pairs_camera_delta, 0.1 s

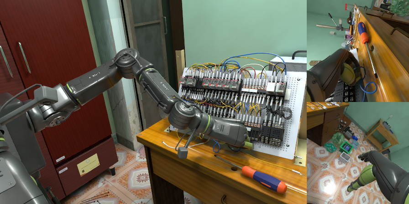R -141 191 266, 12 92 38, 71 19 -68, 96, tips 15 -12 123, 21 106 124, 4 106 125, -13 107 122, -28 104 102. L 275 138 641, 64 44 63, -70 0 71, 0, tips 18 -38 106, 19 -52 108, 7 -45 62, -10 -43 56, -22 -42 51. Camera 425, -12 -92 -38

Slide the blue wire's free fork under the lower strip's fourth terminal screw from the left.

R: position x=+0 y=+0 z=+0 rotation rx=+0.0 ry=+0.0 rz=-0.1 | L: position x=+0 y=-2 z=+0 thumb thumb_x=+2 thumb_y=-7 thumb_z=-3 index index_x=+2 index_y=+8 index_z=-6 ring ring_x=+0 ring_y=+1 ring_z=+0 little little_x=+0 little_y=+0 little_z=+0
